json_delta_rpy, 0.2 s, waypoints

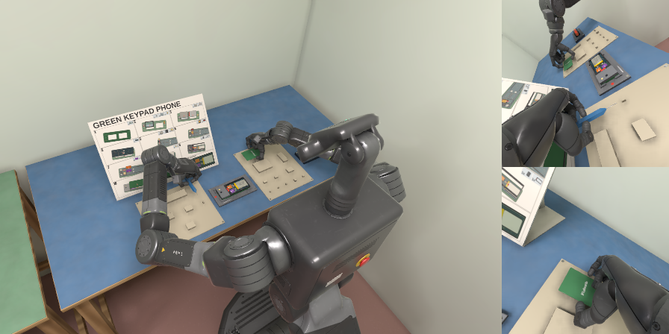R 563 -181 8, 0 17 -98, 100 -2 0, 36, tips 15 12 112, 15 82 112, 6 44 75, -10 40 66, -21 39 59. L 525 139 32, 0 0 -100, -8 100 0, 2, tips 18 -35 106, 18 -58 108, 6 -45 63, -10 -43 56, -22 -42 51. Base. Camera -214 440 1015, 53 -42 -74, -54 -84 9

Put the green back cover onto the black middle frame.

{"right": {"position": {"x": -0.2, "y": 0.0, "z": 0.2}, "grip": 0.34, "thumb": {"thumb_x": 1.0, "thumb_y": 3.0, "thumb_z": -4.0}, "index": {"index_x": 1.0, "index_y": -3.0, "index_z": -4.0}, "middle": {"middle_x": -0.1, "middle_y": 0.0, "middle_z": -0.8}, "ring": {"ring_x": -0.1, "ring_y": -0.6, "ring_z": -0.5}, "little": {"little_x": -0.6, "little_y": 0.0, "little_z": -0.2}}, "left": {"position": {"x": 0.4, "y": 0.7, "z": -0.3}, "rotation": {"roll": 0.0, "pitch": -0.3, "yaw": -0.7}, "grip": 0.00, "thumb": {"thumb_x": -0.1, "thumb_y": -6.5, "thumb_z": -2.9}, "index": {"index_x": 1.1, "index_y": 5.7, "index_z": -3.2}, "middle": {"middle_x": 0.0, "middle_y": 0.2, "middle_z": 0.7}, "ring": {"ring_x": 0.1, "ring_y": 0.7, "ring_z": 1.5}, "little": {"little_x": 0.6, "little_y": -0.1, "little_z": 0.5}}, "base": {"forward": 0.1, "left": -0.1, "turn_left": 0.0}}
